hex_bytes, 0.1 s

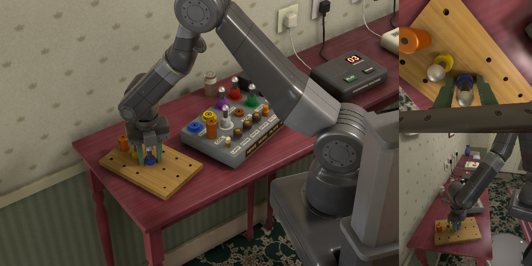R -171 1194 1369, 0 100 0, 97 0 24, 38. Camera 2025, -2 63 78, 100 3 0

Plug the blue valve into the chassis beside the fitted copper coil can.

8038068007FE7FF7F2D7E
